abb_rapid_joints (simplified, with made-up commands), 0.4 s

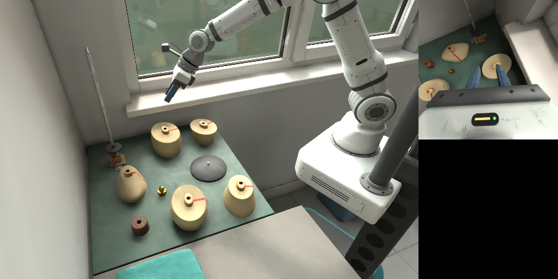R joints -38 28 96 17 25 -27, 571 430 259, 34 42 -84, 78 -63 0, 35. Torso joints 497. Base. Camera -159 886 721, 59 -52 -61, -66 -75 0
MoveAbsJ [-37.7,28.3,95.6,17.1,25.3,-26.8], v10, fine, tool0;
g_MoveTo 35.3;
Set_torso [497.4];
Set_base [0.0,0.0,0.0];

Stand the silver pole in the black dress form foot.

MoveAbsJ [-41.6,41.4,82.5,18.1,20.7,-26.0], v300, fine, tool0;
Set_base [-0.2,0.0,0.0];
